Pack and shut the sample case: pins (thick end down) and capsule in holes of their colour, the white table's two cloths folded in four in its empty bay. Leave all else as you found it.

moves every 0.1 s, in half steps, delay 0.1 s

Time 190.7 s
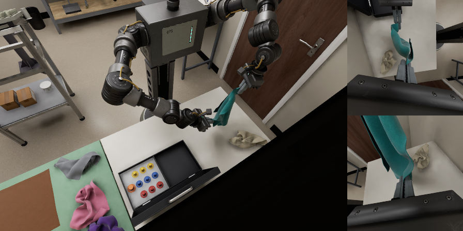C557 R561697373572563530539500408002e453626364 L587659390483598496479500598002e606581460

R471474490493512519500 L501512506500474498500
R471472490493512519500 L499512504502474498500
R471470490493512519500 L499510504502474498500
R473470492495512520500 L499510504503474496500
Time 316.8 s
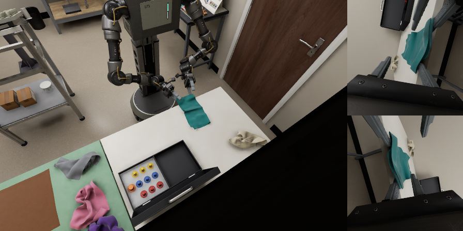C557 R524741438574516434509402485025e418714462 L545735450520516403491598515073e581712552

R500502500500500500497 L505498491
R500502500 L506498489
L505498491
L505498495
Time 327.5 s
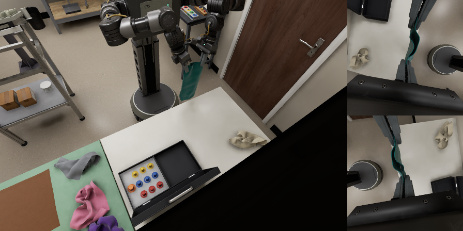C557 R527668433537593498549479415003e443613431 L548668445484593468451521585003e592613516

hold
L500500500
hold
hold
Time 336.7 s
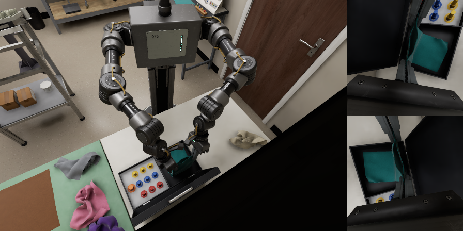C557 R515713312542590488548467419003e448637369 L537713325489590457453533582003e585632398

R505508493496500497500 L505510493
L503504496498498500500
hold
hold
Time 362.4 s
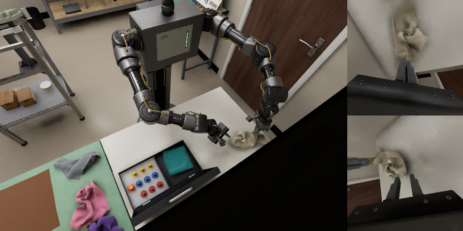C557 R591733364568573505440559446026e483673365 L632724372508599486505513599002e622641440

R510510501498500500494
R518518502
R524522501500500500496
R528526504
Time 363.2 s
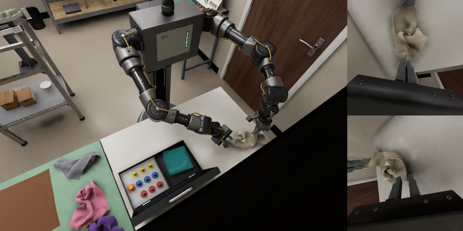C557 R599741365568573505440559445018e492675372 L632724372508599486505513599002e622641440

R512514502
R508506501
R502502498
hold
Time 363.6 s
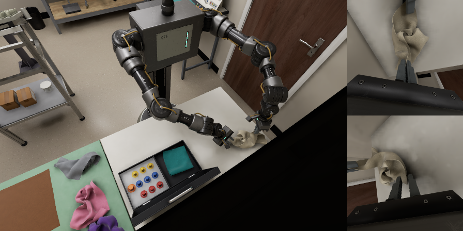C557 R601743365568573505440559445018e495676374 L632724372508599486505513599002e622641440

hold
hold
R500498500500500500482
hold
hold
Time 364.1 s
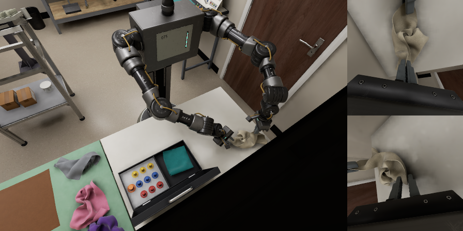C557 R601742365568573505440559445003e495676374 L632724372508599486505513599002e622641440

hold
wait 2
R498498502498500500500 L498498502500498502500
R496494501498498500500 L497494504499496504500
R494488501498494502500 L496488503499496506500
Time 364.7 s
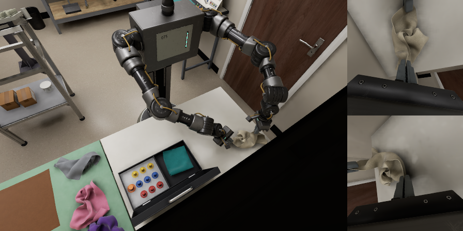C557 R601742365568573505441558445002e494676373 L632724372507599486504514599002e622641440

R492482499496490503500 L495484505501496508500
R490476501493488505500 L491480507501494510500e505480505
R486472500493484505500 L491478509502492514500e506476503
R484464502491482505500 L488472511502490516500e507472507
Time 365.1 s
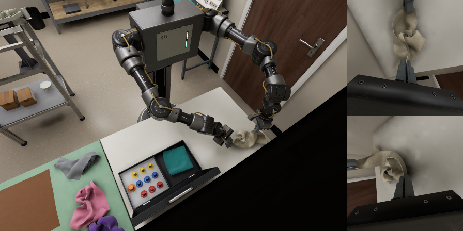C557 R599738365566575507443555439002e494671371 L631721373502599487500513599002e623637441

R480464501491480507500 L486470512502488518500e511476512
R482456502489478507500e497452479 L485464510501488520500e513474512
R477458503489478507500e495452479 L484464514501488520500e512478514
R477456503489478507500 L482462516501490520500e516472518
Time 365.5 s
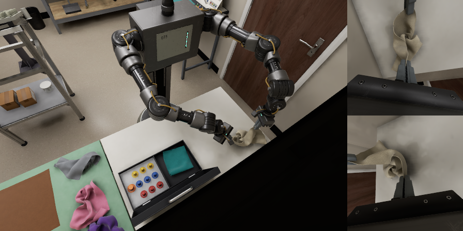C557 R595730365561579511451548427002e492663367 L628714375489599488489511599002e626633443

R475458505489476505500 L480462517501490520500e519470523
R473458506487476504500 L480462517501490522500e521476525
R471458506488478502500 L477460519501488522500e524482529
R471456508488478502500 L473460523501490522500
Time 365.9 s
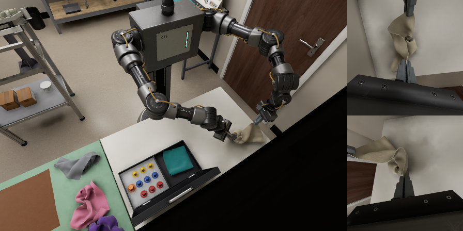C557 R590721366557581513462540416002e489655363 L624706379476596487481509598002e630628448

R468456510488476502500 L473460523501490522500
R468454510486476500500 L477466519500492518500e520486529
R466456512486476500500 L482474516500494514500e515482524
R466456510488476500500 L484482512501496510500e512492518
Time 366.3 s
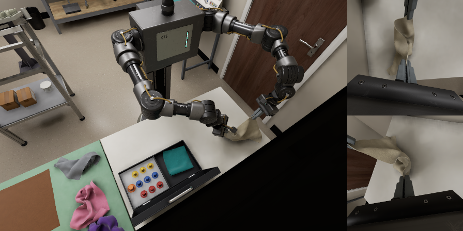C557 R584713368554583514474532409002e484648360 L620700382466593485475506597002e634625454

R464456509488476500500 L487484510501496510500e510496515
R466454510488476498500 L484480512500496512500e515502520
R464454511486474496500 L482472516498494514500e519502527
R464452513486474496500 L473464523498492518500e527506540
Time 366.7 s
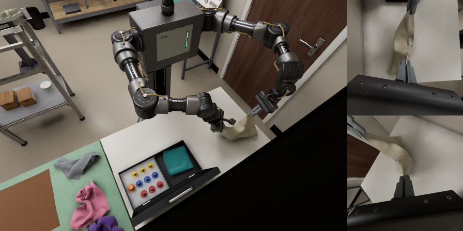C557 R577705370552584516490524403002e479641357 L616696385459590484472504596002e637625458

R462450515486474496500 L466458530497492522500e530506548
R459446517488474496500 L461452533497490524500
R457446517491474495500 L459450535497490524500
R455444518491474495500 L455450536495490524500
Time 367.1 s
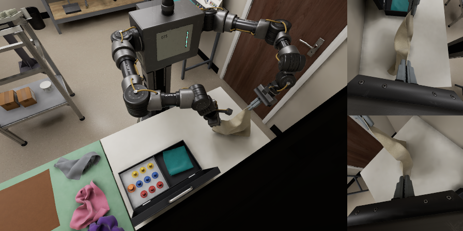C557 R568693373552584518511515402002e471634354 L609686391447582479464501593002e643627469

R455442518491472495500 L453450538493490523500
R453440520491472495500 L453452538493488521500
R450442524493472493500 L455456538493488519500
R453442522493474493500 L459460535492490517500
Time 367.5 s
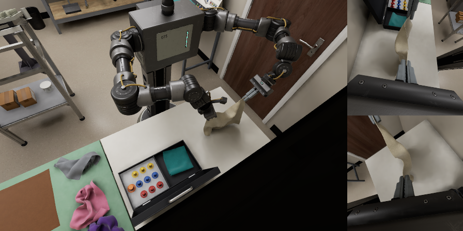C557 R559681377552583522529507405002e462627353 L599677399438573471457500590002e649631482

R455446520495476493500 L462462531492492515500
R461452517495478495500e466466501 L466468526494492513500
R466460516497482496500 L471472522494494511500
R472466512496484497500 L477478519495494509500
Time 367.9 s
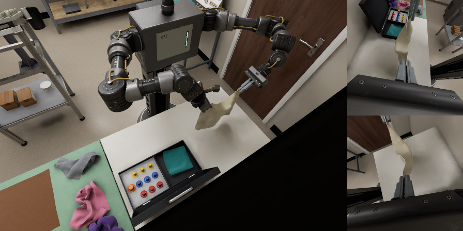C557 R552672381552582526542502409002e454621353 L593671404434566464452500588002e651635491

R479474509498488498500 L482480516497496508500
R485482508498490498500 L486486512497496506500
R489488505498494498500 L491492507
R494492501 L496496503
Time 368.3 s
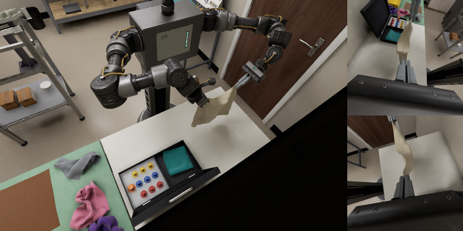C557 R547668383551581529549500413002e451619353 L590667407432562461450500587002e652636496

hold
hold
hold
hold
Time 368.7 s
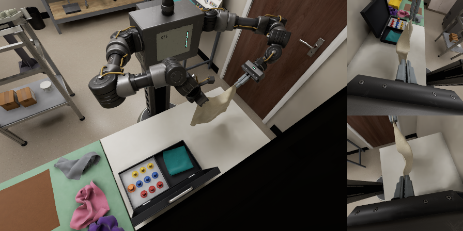C557 R547667383551581529550500413002e451619353 L589667407432562461450500587002e652636496

hold
hold
hold
hold
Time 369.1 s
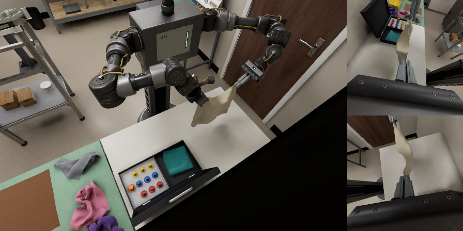C557 R547667383551581529550500413002e451619353 L589667407432562461450500587002e652636496

hold
hold
hold
hold
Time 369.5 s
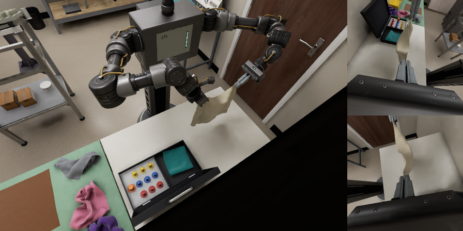C557 R547667383551581529550500413002e451619353 L589667407432562461450500587002e652636496

hold
hold
hold
hold
hold
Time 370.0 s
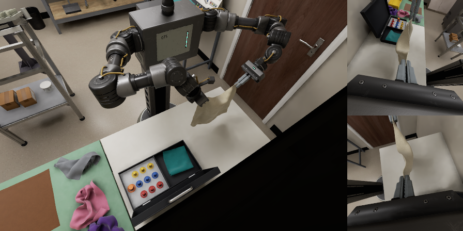C557 R547667383551581529550500413002e451619353 L589667407432562461450500587002e652636496

hold
hold
hold
hold
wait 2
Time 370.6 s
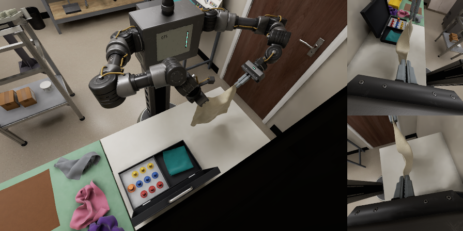C557 R547667383551581529550500413002e451619353 L589667407432562461450500587002e652636496

hold
R501500504 L502500502
R501502510500502500500 L505502505500502502500
R502502514500504500500 L509504507500504502500
R504504519500506498500 L513504508500506502500
R505504523500508498500 L517504510500508500500
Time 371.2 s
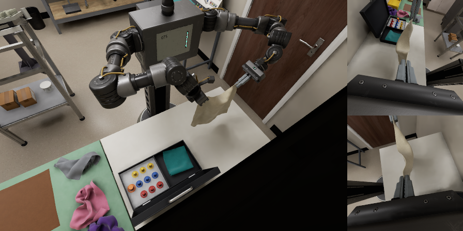C557 R547667385552581528548500412002e451620353 L591668408431561462452500588002e652636497

R504506529500510500500 L518506513498510500500
R506506533500512500500 L522510515498512500500
R507508539500514500500 L528512520500514502500
R508510543500516500500 L531512522500516502500
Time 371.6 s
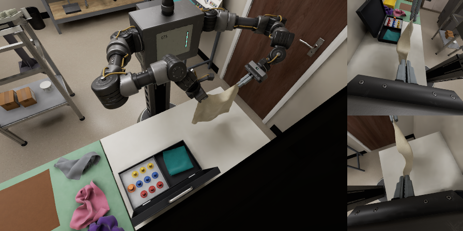C557 R548669390554581524541500409002e454620353 L595669411428561467458501591002e652636498

R508510545500516500500 L531512522500516502500
R508510543500516500500 L531512522500516502500
R507508541500514500500 L530510520500516500500
R505508537500514500500 L526510518500514500500
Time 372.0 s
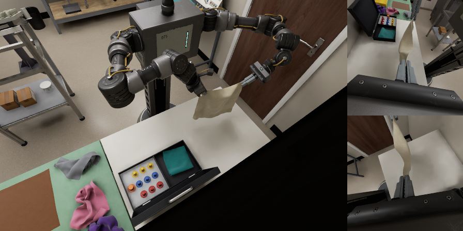C557 R550671399556581518531500405002e461619354 L601672415424559474468500595002e652635498

R504506533500512500500 L520510515500512500500
R505506525500510500500 L517508512500510500500
R503504521500508500500 L515504510500508500500
R502504516500506500500 L511504508500506500500
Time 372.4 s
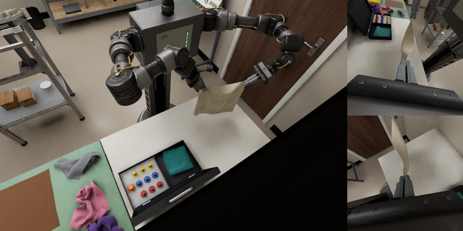C557 R551672405557581513523500403002e467617356 L606673418422559480476501597002e652634496

R501502510500504500500 L507502505500506500500
L504502503
R500500502
hold
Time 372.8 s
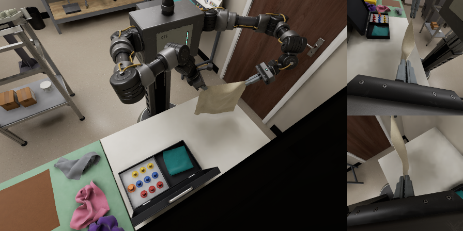C557 R551672407558581512521500402002e468616356 L607674419421559483479501598002e652633495

hold
hold
hold
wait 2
R498504500 L500504500
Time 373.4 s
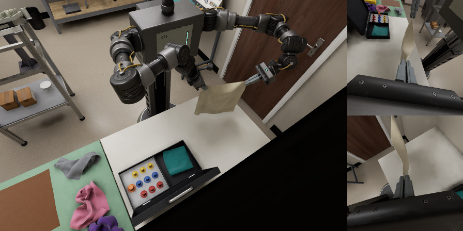C557 R552672407558581512521500402002e468616356 L607674419421559483479501598002e652633495

R498508500 L500508500
R498514500 L502514500
R496520497500502498500 L504518501
R497524496e493518493 L506524499
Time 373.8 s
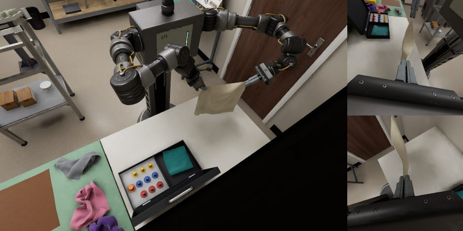C557 R551675407558581512521500402002e468619356 L608676419421559483479501598002e652634495

R495528493500500498500e489522492 L504528497502500500500
R498528488502500498500 L506528489
R500528482 L506526483502500500500
R503522474504500501500 L507524477502500500500
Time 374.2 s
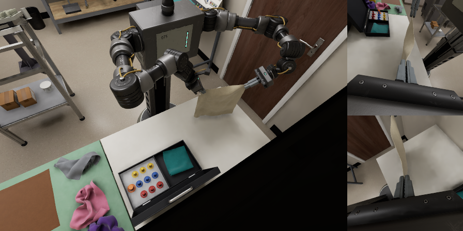C557 R551681405559580513521501402002e466624354 L609682417421559483479500598002e651636492

R504520472 L505522474504500501500
R504520472502500500500 L506520473
R505520474502502500500 L504520472502500500500
R506522473 L505522474
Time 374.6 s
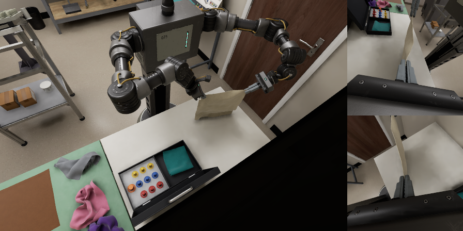C557 R552684400558580515521502402002e462630353 L610685412421559484479498598002e650636485

R505524474 L505524474
R506526473 L505524474
R506526473498500500500 L505526474
R506526473 L506526473498500500500
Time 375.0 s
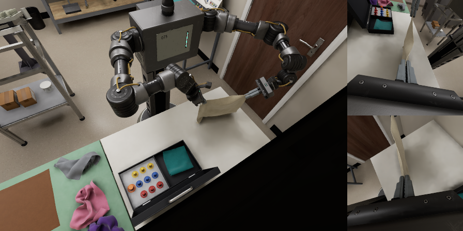C557 R553690394558580514521503402002e460635352 L611691406420559485479497598002e648638479

R503526474498500500500 L506528473
R506528473498500498500 L504528472496500499500
R506528471496502497500 L506528473
R506530471 L506528471498500498500
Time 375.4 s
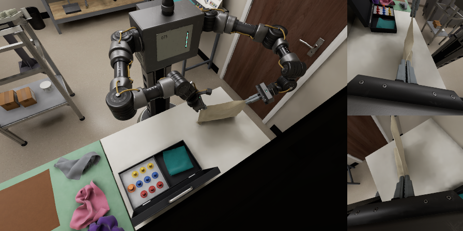C557 R554695389559580514521501402002e459640352 L612696402420558484479499598002e645640472

R506528471496500499500 L506528471496500497500
R506530471496500499500 L506530471494500497500
R506530469492500499500 L506532471494500497500
R506530471492500499500e494514499 L506530469492500497500
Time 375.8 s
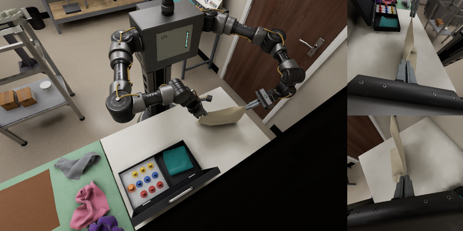C557 R555701383559580511521499402002e458644352 L613702396421559482479502598002e642642465

R506530471492500499500e496508499 L506530469492500499500
R506530469490502499500e496514499 L506530471490500499500
R506530471490502497500 L506530471490500497500
R506526473492500497500 L506526473492500497500
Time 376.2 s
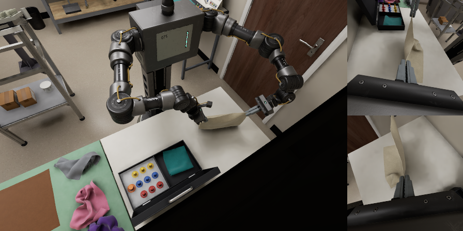C557 R557707377560580507521493402002e457647352 L615708389422559479479507598002e639645460

R503524476492500499500 L505524474492500499500
R503520478492500499500 L505522478494500499500
R502518484 L504518484494500499500
R504512488496500497500 L504512488
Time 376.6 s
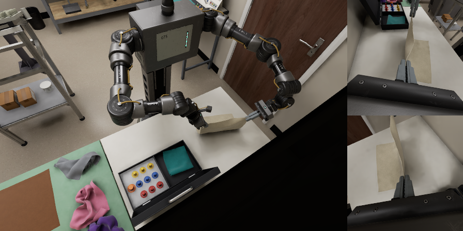C557 R558712372561579503521487403002e457650352 L616713384422558476480513597002e635647455

R503506492 L501508492
R501502496 L499504494498500500500
hold
hold
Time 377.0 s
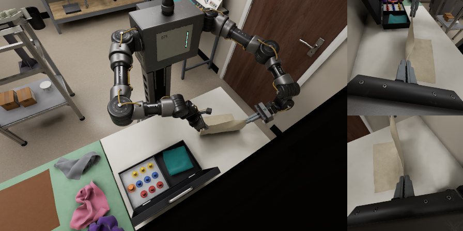C557 R558713371562579502521486403002e456651352 L616714383422558475479514597002e634648454

hold
R500500500
hold
hold
R500502500496500499500 L500502500498500500500
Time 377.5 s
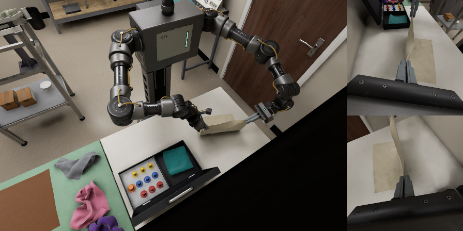C557 R558713371562579502521486403002e456651352 L616714383422558475479514597002e634648454

R500506502494500499500 L500506502494500499500
R499510510490500499500 L498512512490500497500
R495512522486500498500 L497514522486500496500
R493512535486500498500 L495510534486500496500
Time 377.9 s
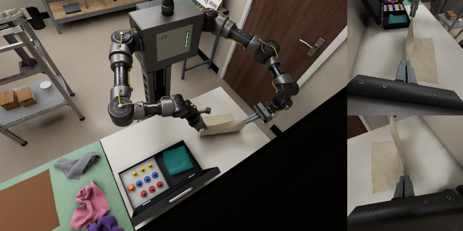C557 R557715372562578497521480404002e457652352 L616717385423558472480520596002e638651460

R490510545486500498500 L492510543488500498500
R489512549488500496500 L489510549488500498500
R489514549488500496500 L489512551488500496500
R490520547490500497500e521512507 L489518549489500494500
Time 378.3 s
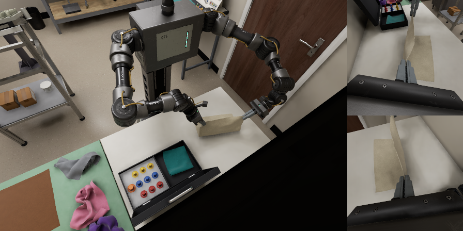C557 R555718383564576490520471406002e459656353 L614719395425557466480529594002e645656475

R490524547490500499500e527518510 L490524547491498495500
R490530547492500499500e525526511 L490530547493498495500
R490532545492500499500 L490530545493498493500
R492534541492500499500 L490534541495498491500
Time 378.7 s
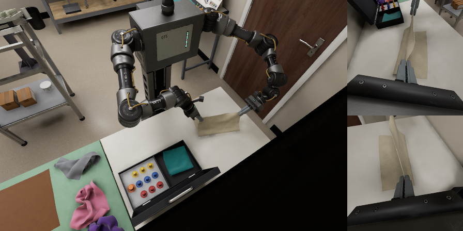C557 R553724392565575485520465408002e464660355 L612725404428559462480535592002e648660489

R491538537 L491536537495498491500
R492540533496500499500 L494538533497498494500
R492538527 L494538529499498494500e502508529
R495528522 L495530522
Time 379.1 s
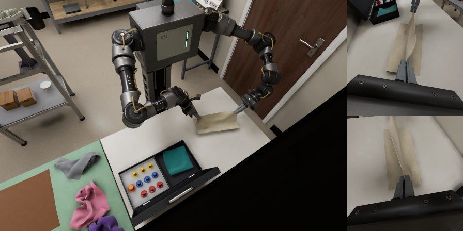C557 R552731398565574484520463409002e466669358 L610732410431561460481537591002e649663496

R498518514498500498500 L496518514499498496500
R499510508
hold
L500500500
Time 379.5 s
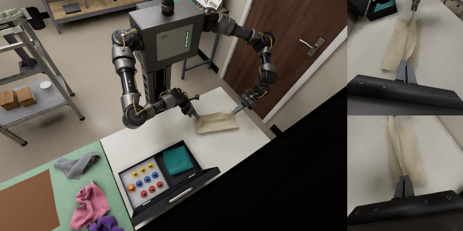C557 R552733400566574483519462409002e465673359 L610734412433562459480538590002e649663498

hold
hold
R501492494 L501494496
R502486488 L501486490
R502476482502500500500 L502476482502500500500
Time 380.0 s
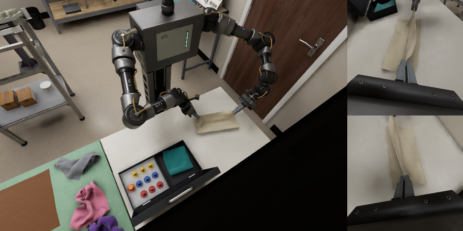C557 R552732398565574483519462409002e465671359 L610733411433562460480538591002e649663498

R505472478 L505472478
R506470473502500502500 L506468473502500500500
R506472471502500502500 L506472471502502500500
R507478465 L507478465502502500500
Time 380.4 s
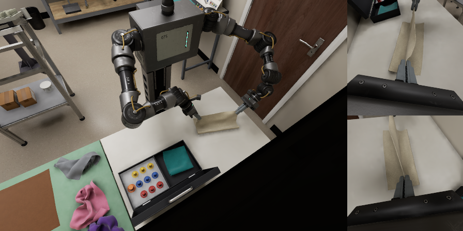C557 R553726393565575485520464409002e465665357 L612727405432563461481536591002e649660493

R507490465502500500500e481482489 L507490465504500501500
R503508478 L503508476
R501522496 L501522496498500500500
R496530514498500500500 L498530514496500499500
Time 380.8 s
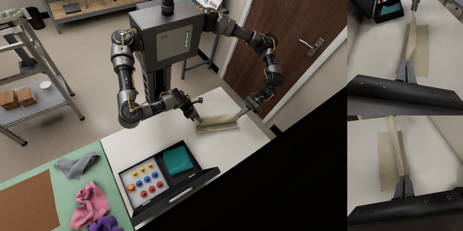C557 R554727389565575485520465408002e462664356 L612728401432563462481535592002e648661487

R497530524496502497500 L497530526496498497500
R494528529 L494530529
R492528529496500499500 L492528529498500498500
R493522525 L495522524498500498500
